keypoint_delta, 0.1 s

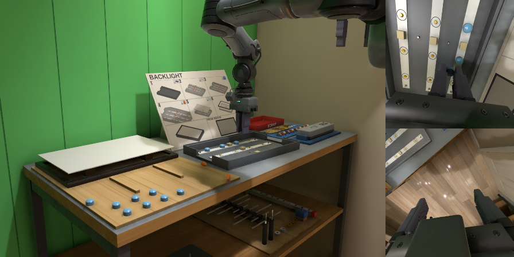R 490 -28 1040, 0 100 0, 95 0 31, 94. L 184 278 1192, 0 100 0, -62 0 78, 16. Base. Camera 342, 0 22 97, 100 0 0

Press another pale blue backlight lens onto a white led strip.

R500500500501500499501500499 L525505541510500489490500515 B500500500
